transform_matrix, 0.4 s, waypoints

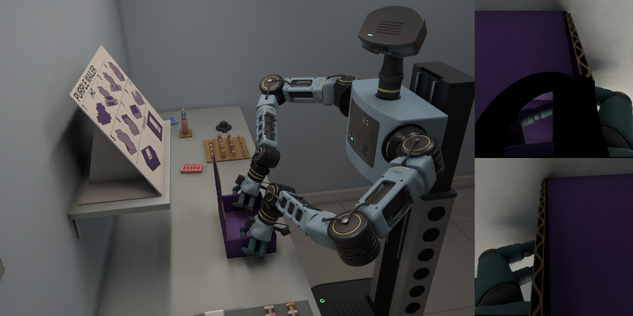R 481 -121 772, 50 4 -87, 0 100 5, 6, tips 19 -13 106, 19 10 103, -19 10 108, -19 -9 108. L 483 99 769, 47 -1 -88, 0 100 -1, 10, tips 18 15 107, 19 -11 105, -19 -5 107, -19 15 106. Base. Camera 603 1024 1620, -10 -87 -49, -99 13 -4
right matrix: -0.869 0.004 0.495 0.481 0.028 0.999 0.040 -0.121 -0.494 0.048 -0.868 0.772; gripper: 0.006; thumb: 0.019 -0.013 0.106; index: 0.019 0.010 0.103; middle: -0.019 0.010 0.108; ring: -0.019 -0.009 0.108
left matrix: -0.885 -0.003 0.466 0.483 -0.008 1.000 -0.009 0.099 -0.465 -0.012 -0.885 0.769; gripper: 0.010; thumb: 0.018 0.015 0.107; index: 0.019 -0.011 0.105; middle: -0.019 -0.005 0.107; ring: -0.019 0.015 0.106
base: 0.000 0.000 0.000

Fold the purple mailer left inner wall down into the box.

right matrix: -0.865 0.001 0.501 0.483 0.027 0.999 0.045 -0.122 -0.501 0.053 -0.864 0.772; gripper: 0.003; thumb: 0.019 -0.011 0.104; index: 0.019 0.007 0.100; middle: -0.019 -0.007 0.092; ring: -0.019 0.008 0.093
left matrix: -0.865 0.006 0.501 0.484 -0.025 0.998 -0.054 0.099 -0.501 -0.059 -0.864 0.768; gripper: 0.000; thumb: 0.018 0.006 0.101; index: 0.019 -0.004 0.100; middle: -0.019 0.008 0.096; ring: -0.019 0.002 0.097
